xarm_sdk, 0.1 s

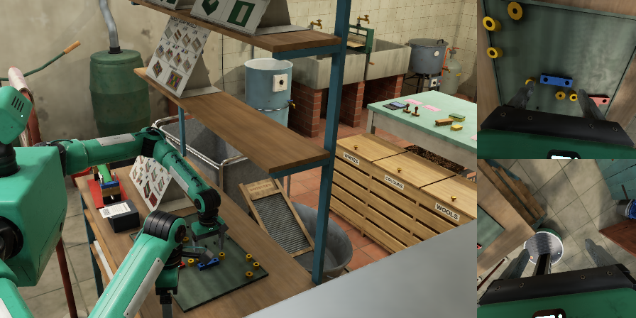R 505 -280 1186, 0 0 -100, 0 -100 0, 110. L 585 232 945, -1 0 -100, -90 -45 1, 86. Base. Camera 621 -1097 1957, 5 90 -44, 100 -5 0
right.set_servo_cartesian([505.2, -279.5, 1186.1, -180.0, 0.1, 0.0])
right.set_gripper_position(850)
left.set_servo_cartesian([585.3, 232.3, 944.8, 179.5, 0.3, -63.6])
left.set_gripper_position(663)
base.move(0.0, 0.0, 0.0)

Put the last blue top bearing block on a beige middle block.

right.set_servo_cartesian([505.4, -279.6, 1185.9, -180.0, 0.1, 0.0])
left.set_servo_cartesian([584.5, 233.2, 934.9, 179.5, 0.3, -63.6])
